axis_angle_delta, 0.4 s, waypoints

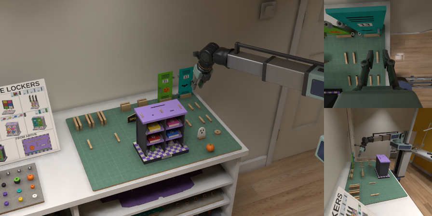R 806 334 109, 39 0 -92, 0 -100 0, 24. Base. Camera -616 1138 1095, 75 -33 -57, -39 -92 1

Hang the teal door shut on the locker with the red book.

position: 5.3 -0.4 -3.0; rotation: -0.26 -0.97 0.00 1.1
